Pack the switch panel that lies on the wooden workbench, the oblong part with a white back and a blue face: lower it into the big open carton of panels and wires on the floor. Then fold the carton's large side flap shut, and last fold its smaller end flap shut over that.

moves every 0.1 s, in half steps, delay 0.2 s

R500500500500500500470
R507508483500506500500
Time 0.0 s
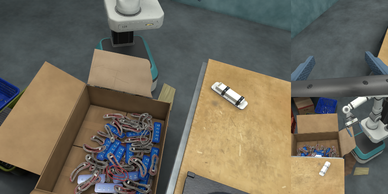C553 R560616474581554522524504403110e494564550

R515520457499516503500
R523534430500526504500
R530542413500534504500
R533546402500538504500
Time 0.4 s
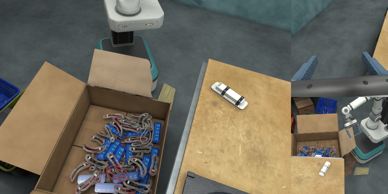C553 R563620466582556514513504401088e495565546

R534548399498538505500
R533550398498540505500
R533548398498540505500
R534548399498540505500
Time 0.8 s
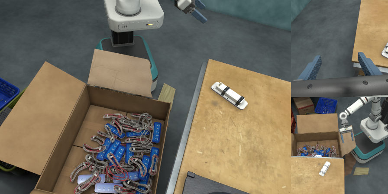C553 R570630445580559491486504401080e499568536

R531548399498540505500
R531548399498540505500
R531548399499540503500
R530548401499538503500
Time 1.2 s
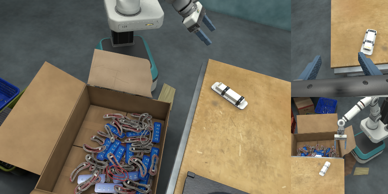C553 R576640424572562469459503409080e505574525

R528546405498538505500
R525540416498534505500
R521530434497528504500
R513518457498518501500
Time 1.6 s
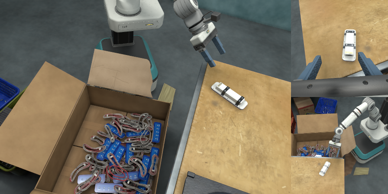C553 R582650404560564452437501423080e513583514

R506506481
hold
hold
R502504499
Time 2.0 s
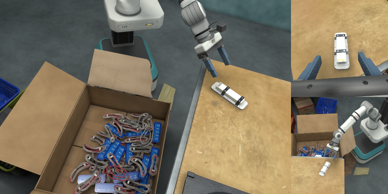C553 R584652398555564447431500428080e516586511

R513516486500502500500
R528528471
R541542459500502500500
R545548453500504500500
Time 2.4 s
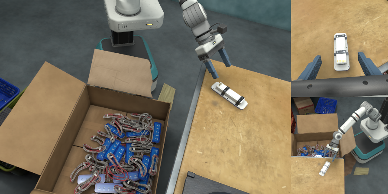C553 R586655396555564446430500429080e518589508

R541550457
R532548467500502500500
R522540477
R515534482
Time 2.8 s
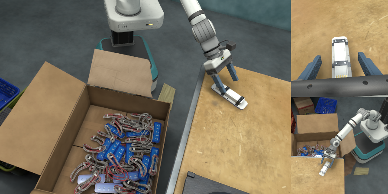C553 R595666387554565446429500430080e524601500

R507520492
hold
hold
hold
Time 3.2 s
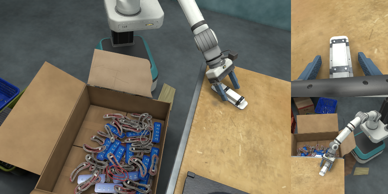C553 R597671385554564445429500430080e526606497

R499500498500500500495
hold
R500500500
R500500500500500500495
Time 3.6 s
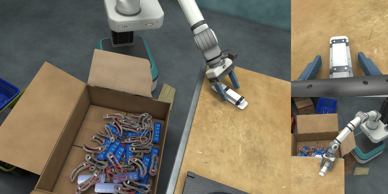C553 R597670385554564445429500430075e526606497

hold
R500500500500500500495
hold
R500500500500500500495
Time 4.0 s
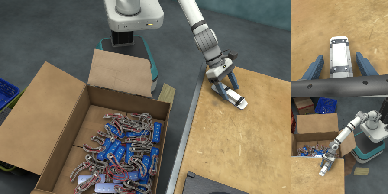C553 R597670385554564445429500430065e526605497

hold
R500500500500500500495
hold
R500500500500500500495
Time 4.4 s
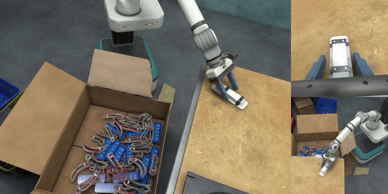C553 R597671385554564445429500430055e526606497

hold
R499500498500500500495
hold
R500500500500500500495
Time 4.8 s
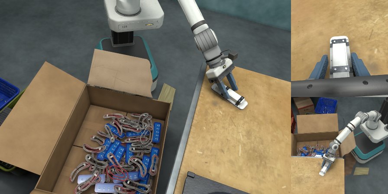C553 R597671385554564445429500430046e526606497

hold
R500500500500500500495
hold
R498500501500500500495
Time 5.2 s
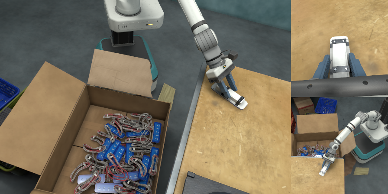C553 R597671385554564445429500430035e526606497

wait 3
R500498500500500500495
hold
R500498500500500500504
R499500498
R498496501
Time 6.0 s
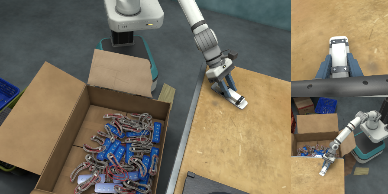C553 R597670385553564445428500430033e526605497

R489474508
R477448520
R453442535500502500500
R431452545501502502500
R411474551
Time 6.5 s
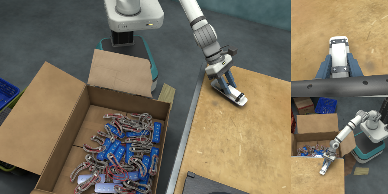C553 R593663388553564445428500430033e522597502

R402494549504500503500
R400508550504502503500
R398510551504502503500
R398508551504502503500
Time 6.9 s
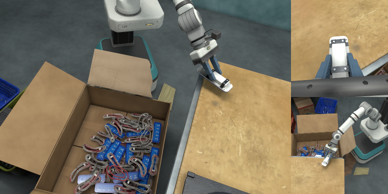C553 R575659398552565445428500431033e512584512

R397508549504502503500
R399510548504502503500
R400510550505500504500
R400512550
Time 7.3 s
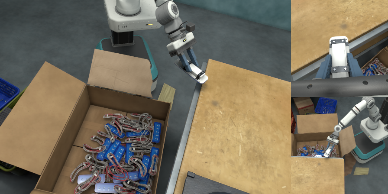C553 R553661409550567446426500432033e502576522

R400516550502502504500
R405532547504504503500
R412548543505502504500
R430572534505502504500
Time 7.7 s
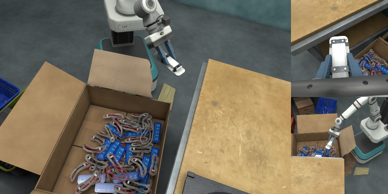C553 R535663419549569446426500433033e495572528

R448592526504504503500
R468606517504504503500
R482610510504502503500
R494612506502502504500
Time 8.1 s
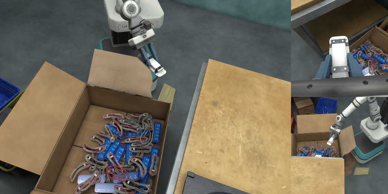C553 R519680427546571447424500435033e490574524

R496614505502504504500
R496612505502504504500
R496610505504502503500
R497610504504502503500
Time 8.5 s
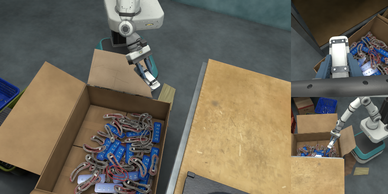C553 R517704429543573448423500436033e491584508

R497610504
R496610505502502504500
R495604503502504504500
R496586502
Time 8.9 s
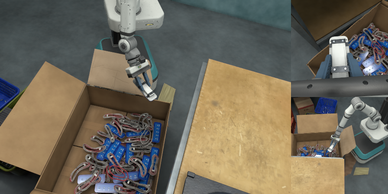C553 R517728430542575449422500437033e492599493

R499564503501502502500
R498534501
hold
hold
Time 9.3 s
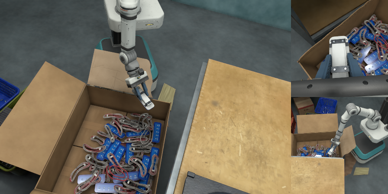C553 R516744430539576449421500439033e492609486

hold
R492522489499504498500
R479548475496510497500
R470570462496514497500
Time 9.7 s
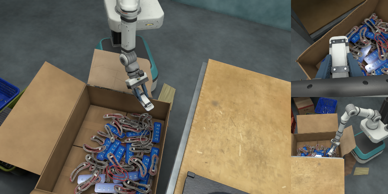C553 R516745430539576449421499439033e492612484

R465580457494516497500
R462588455494516497500
R462588455494516497500
R462588455492518498500
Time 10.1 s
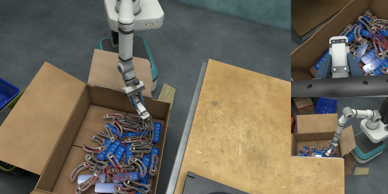C553 R509761422535574443415500447033e488629476

R463588454492518498500
R461588453494518497500
R461588453494518497500
R461588453494518497500
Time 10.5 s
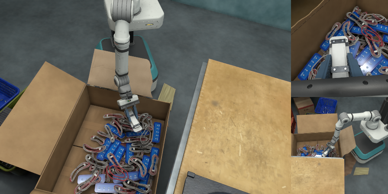C553 R501780412530570435409499458033e485650472

R463588454492516498500
R465586457495516498500
R468582463495514498500
R477572470496510497500
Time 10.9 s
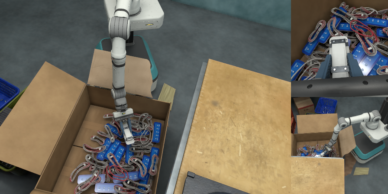C553 R493799403523566429405500469033e482673472

R486564478497506499500
R494556485
R496550489
R497542490
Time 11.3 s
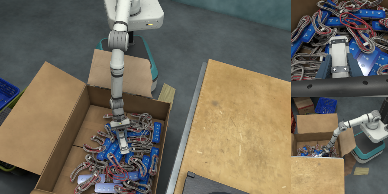C553 R489814397519564426403500476033e481691476

R498536492
R500522496
hold
hold
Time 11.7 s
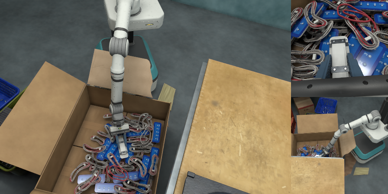C553 R488823395519564426403500475033e481701479

hold
R500506500
R500512500
hold
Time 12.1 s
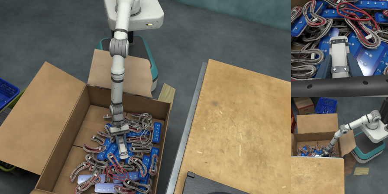C553 R488823395519564425403500476033e481702480

hold
hold
R499508503504500500525
hold
hold
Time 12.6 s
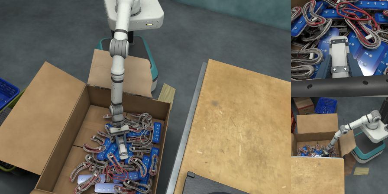C553 R488823395519563425403500475033e481703480

R501506502
hold
hold
hold
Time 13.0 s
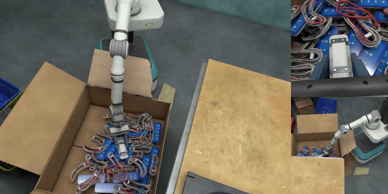C553 R488824395519564426403500476057e481703480

hold
R498484505
R496456514
R487430523
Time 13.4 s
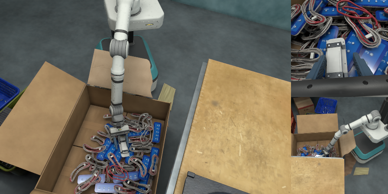C553 R488824395519564426403500475058e481701479

R474414535500496500500
R455414543500490500500
R438422545500484500500
R426432547500482500500
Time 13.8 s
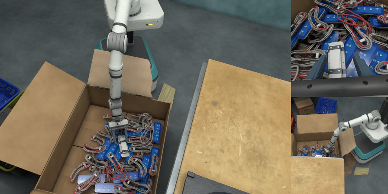C553 R484809401520564426404500474058e475680474

R421434548500482500500
R422436549500480500500
R422436549500480500500
R420438550502480499500
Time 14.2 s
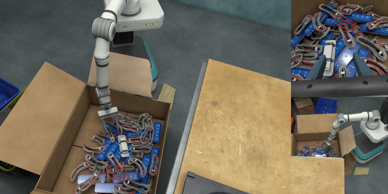C553 R469794412529564429408500462058e457665476

R422440554502480499500
R423442560500478500500
R427446567499476498500
R431450574499472498500
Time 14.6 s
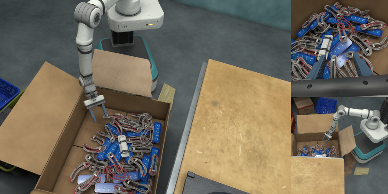C553 R453781423539564434414500449058e440652484

R435456581500472500500
R441462587500470500500
R444466594501468497500
R449472599501468497500
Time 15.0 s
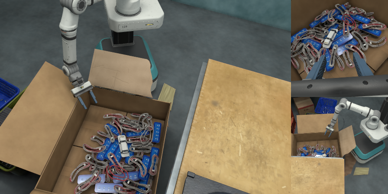C553 R440772437550564441424500435058e428645493

R454478603499468498500
R457482605499466498500
R456482608499464498500
R457484605499466498500
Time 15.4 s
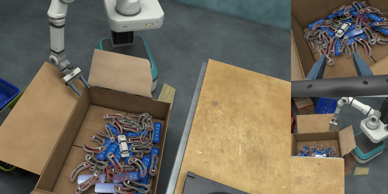C553 R429765461564563456443500418058e414640509

R459486604500466500500
R462486594500470500500
R468488575501476497500
R478494548501484497500
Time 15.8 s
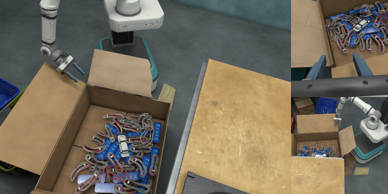C553 R420761484573562472465500406058e406638520

R491498521500492500500
hold
hold
hold
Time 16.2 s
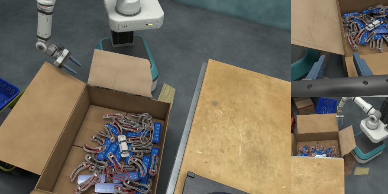C553 R416760493576561479474500404058e404638523

hold
hold
R501502497
hold
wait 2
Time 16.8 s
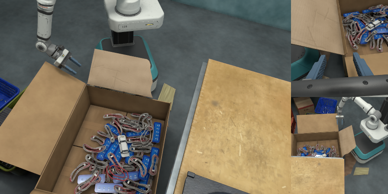C553 R417760492576561479474500404058e405638523

R506510524502500499495
R513522552501500497500
R518532575498500496500
R522538586497498495495
R531540586500498496500
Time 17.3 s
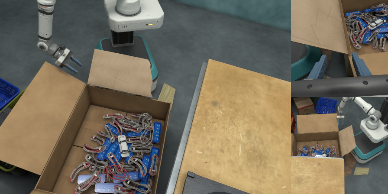C553 R418763499577560479474500404053e401641527

R541538575500500496495
R559530550
R572522524501500497495
R578510501
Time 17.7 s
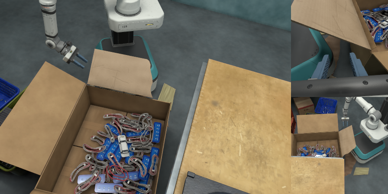C553 R425770515579558479474500403043e397645534

R571496488501500502495
R543464479
R513434474501502502495
R502420470501502502500
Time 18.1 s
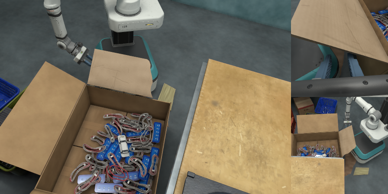C553 R441772516579558479474500404033e400643529

R495420466499502503495
R490424457499502503500
R489430451501502502495
R489444447501500502500
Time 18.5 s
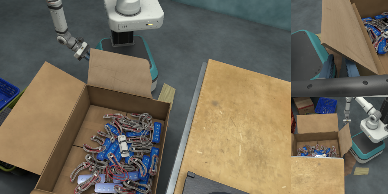C553 R441756509577559477472500404023e407627527

R489456447499500503495
R489470451499502503500
R491480459501502502496
R494490476
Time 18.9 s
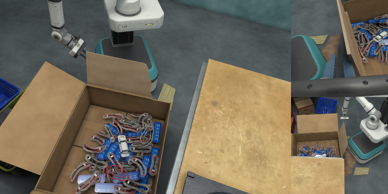C553 R439745498576561477472500404012e413618522

R498496492500500500497
hold
hold
hold
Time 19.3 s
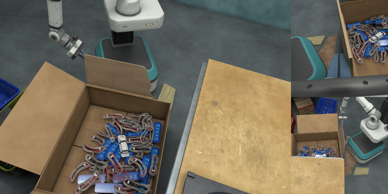C553 R438743494575562477471500404000e415617521

hold
R498500501
hold
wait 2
R473500513500502500500
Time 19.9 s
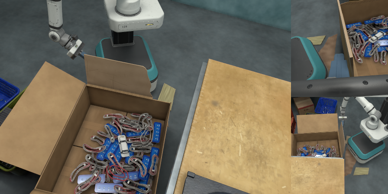C553 R438743494575562477471500404000e415617521

R443502524499504498500
R416504534498506496500
R404510537499508498500
R398522535499512498500
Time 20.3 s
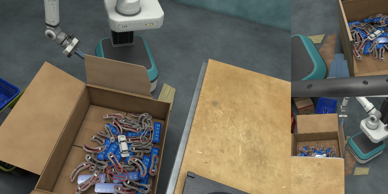C553 R430743498575561475469500405000e412618525

R400534530498514496500
R399542523500518496500
R400546521499520498500
R400548521499520498500
